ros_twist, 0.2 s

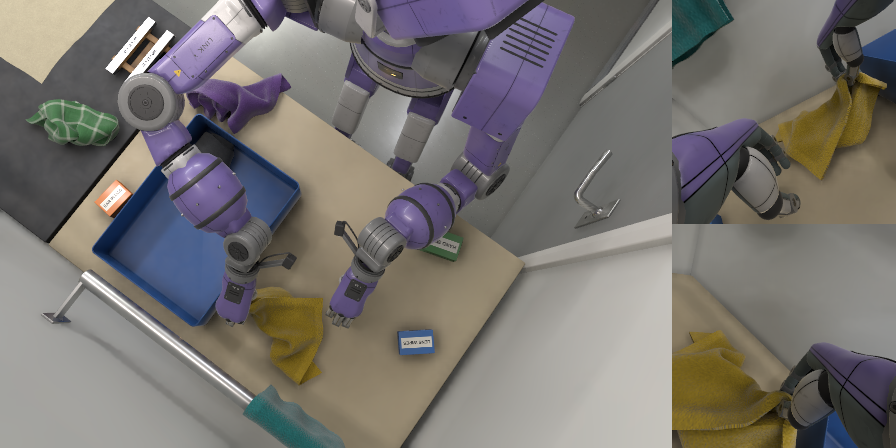R 577 -64 79, 9 1 -100, 99 9 9, 0, tips 13 44 122, 19 59 126, 3 58 126, -12 51 122. L 474 105 62, 12 -6 -99, -99 -4 -11, 33, tips 15 -23 125, 21 -71 125, 4 -71 125, -12 -71 121. Base. Camera 498 108 1302, -13 -7 -99, -44 90 0

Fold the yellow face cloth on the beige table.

right_twist: {linear: {x: 0.000, y: 0.000, z: 0.000}, angular: {x: 0.00, y: 0.00, z: 0.00}}
right_gripper: {position: 0.000}
right_thumb: {thumb_x: 0.000, thumb_y: 0.000, thumb_z: 0.000}
right_index: {index_x: 0.000, index_y: 0.000, index_z: 0.000}
right_middle: {middle_x: 0.000, middle_y: 0.000, middle_z: 0.000}
right_ring: {ring_x: 0.000, ring_y: 0.000, ring_z: 0.000}
left_twist: {linear: {x: 0.068, y: -0.118, z: -0.050}, angular: {x: -0.01, y: 0.12, z: 0.00}}
left_gripper: {position: 0.033}
left_thumb: {thumb_x: 0.000, thumb_y: 0.000, thumb_z: 0.000}
left_index: {index_x: 0.000, index_y: 0.000, index_z: 0.000}
left_middle: {middle_x: 0.000, middle_y: 0.000, middle_z: 0.000}
left_ring: {ring_x: 0.000, ring_y: 0.000, ring_z: 0.000}
cmd_vel: {linear: {x: 0.000, y: 0.000}, angular: {z: 0.00}}
